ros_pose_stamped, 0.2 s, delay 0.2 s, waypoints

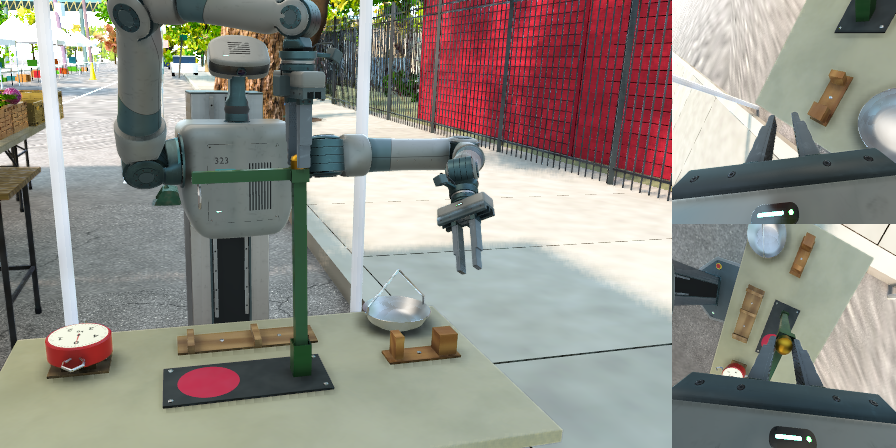R 545 16 456, 0 2 -100, 99 15 0, 31. L 545 421 203, 65 -28 -70, -72 -51 -47, 29. Base. Camera 1658 -341 641, -90 35 -26, 36 93 2
right_pose: {position: {x: 0.5452, y: 0.0156, z: 0.4565}, orientation: {x: -0.652, y: -0.758, z: -0.006, w: 0.005}}
right_gripper: {position: 0.0308}
left_pose: {position: {x: 0.5453, y: 0.4207, z: 0.2027}, orientation: {x: -0.780, y: 0.493, z: -0.381, w: 0.060}}
left_gripper: {position: 0.0294}
base: {forward: 0.0000, left: 0.0000, turn_left: 0.000}

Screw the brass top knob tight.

right_pose: {position: {x: 0.5451, y: 0.0143, z: 0.4572}, orientation: {x: -0.659, y: -0.752, z: -0.003, w: 0.005}}
right_gripper: {position: 0.0497}
left_pose: {position: {x: 0.5449, y: 0.4207, z: 0.2027}, orientation: {x: -0.781, y: 0.494, z: -0.377, w: 0.059}}
base: {forward: 0.0009, left: 0.0004, turn_left: 0.000}
